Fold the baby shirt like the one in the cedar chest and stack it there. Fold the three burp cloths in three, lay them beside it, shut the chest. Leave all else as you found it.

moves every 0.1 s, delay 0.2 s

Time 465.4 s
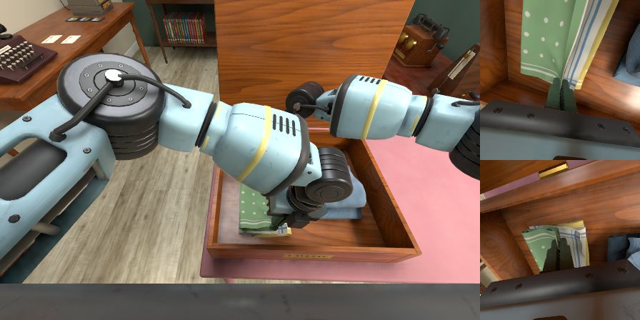C553 R524625347478597500597522500005e592553298 L521625295478597500597522499008e463541298 E500552

R512500500500500489523 L512499501500500490520e490501503
R513500500500500490500 L514499500499500489500e491503503
R513498500500500491500 L514498500500500490500e494501502
R511493500500500492500 L512493500500500493500e495497501
R507486499500500494500 L508485500500500495500
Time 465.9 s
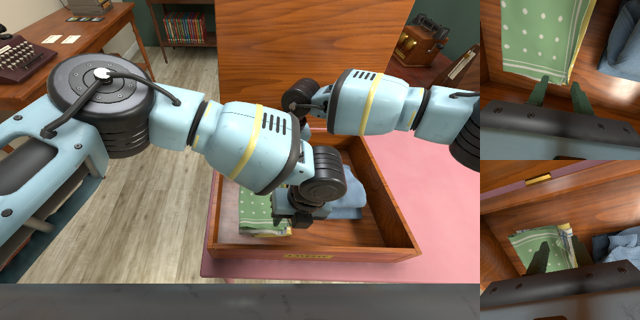C553 R530624347495600500600505500042e590549299 L528624295495600500600505499042e459541299 E500552

R502477498 L502477499
R498471497 L497472497
R496468497 L495469497
R496471497 L495471497
R497482499e497488501 L497482498
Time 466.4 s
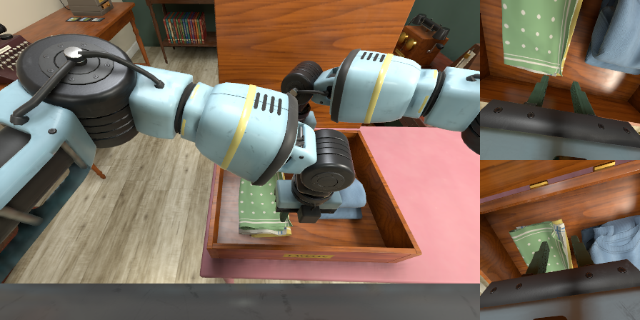C553 R531612346500600500600500499042e590542299 L529612294500600500600500499042e455535299 E500552

R499494500 L499494500e498492499
Le500495499
R500500500
hold
hold
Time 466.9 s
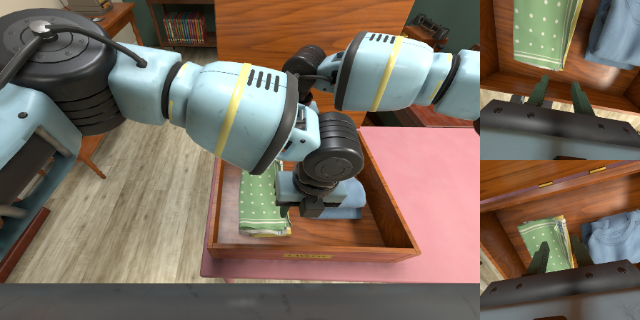C553 R530607346500600500600500499042e590538299 L528607294500600500600500499042e454531299 E500552

E497491
E489467
E479436
E470410
E467401
E471413
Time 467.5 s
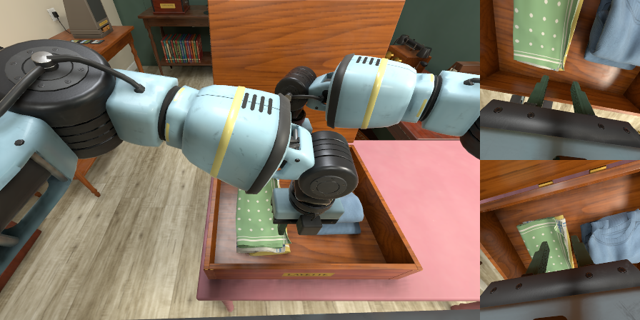C544 R524611346500600500600500505042e586542302 L525611294500600500600500504042e451535295 E497543

E481444
hold
hold
hold
hold
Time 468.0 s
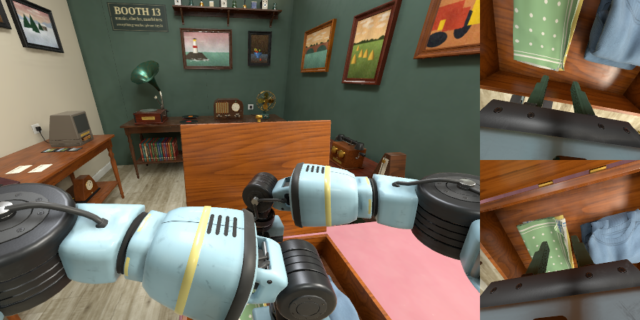C523 R511618347500600500599500516042e577549310 L517618295500600500599500516042e444542288 E490522

hold
hold
R507494498500501500500 L493491500497496497508
R514488495500502500500 L487482501494493494500
R518484494500503500500 L483478502493492492500
R519485493500503500500 L483478502493492492500
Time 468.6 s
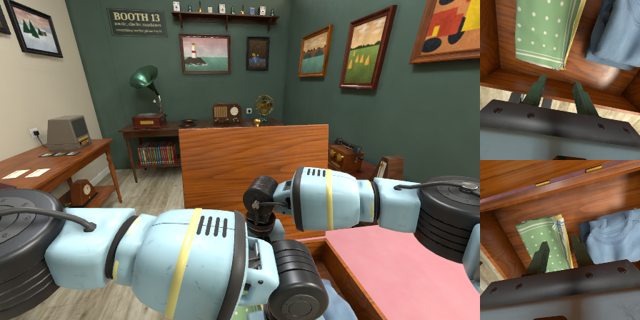C523 R512617346500600500599500515042e578549310 L515616295503600497598498520050e441542287 E490522

R519484493500503500500 L482477503493492492500
R520485492499504500500 L482477504492492492500
R521486492499504499500 L481478505492491492500
R521488492500503499500 L480478506492490492500
R522491491500503500500 L480478507491490491500
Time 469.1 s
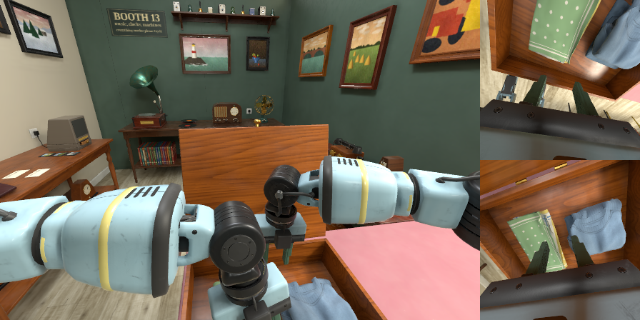C523 R523608342500600500600500509042e589544307 L505604297519597486593487535050e423542286 E490522

R523493491500504500500 L479478507491491491500e470503490
R524495491500505500500 L477478509491491491500e469503488
R525497491499505500500 L475478510491490490500e470504487
R525498490499505500500 L474479511491489490500e470508486
R525498490500505500500 L473479512491489490500e473508486
